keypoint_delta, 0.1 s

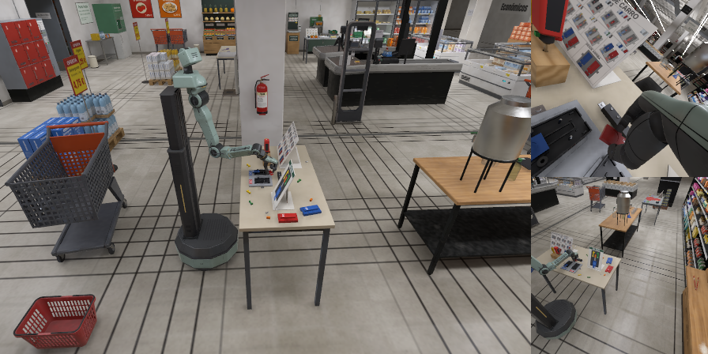R 37 1202 2052, 0 100 0, 92 0 39, 13, tips 20 33 148, 21 77 150, 9 54 76, -13 52 68. Base. Camera 2133, 0 52 85, 100 0 0

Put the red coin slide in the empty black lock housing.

R493499497511500507488500492t501512497i502488497m500500500r500500500 B500500500
